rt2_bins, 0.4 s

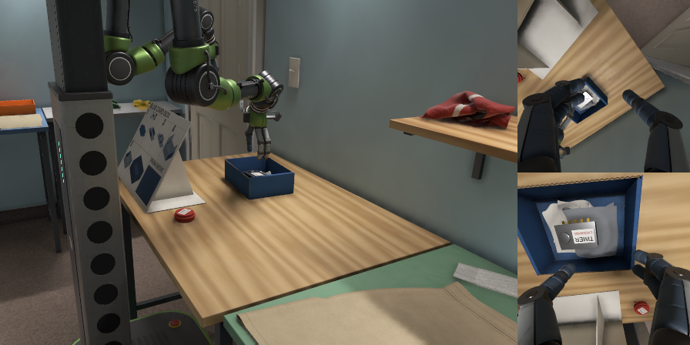R 419 24 143, 0 0 -100, -7 -100 0, 82, tips 0 -50 146, 12 49 147, -12 49 147. L 376 309 337, 0 0 -100, 76 66 0, 54, tips 0 36 146, 12 -35 147, -12 -35 146. Base. Camera -278 -1198 537, 48 82 -32, 87 -49 3

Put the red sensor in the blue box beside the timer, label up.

0 90 87 128 128 128 126 92 128 126 128 128 129 128 128 129 128 128 127 128 128 128 128 144 128 128 128 128 128 128 128 128 128 128 128 128
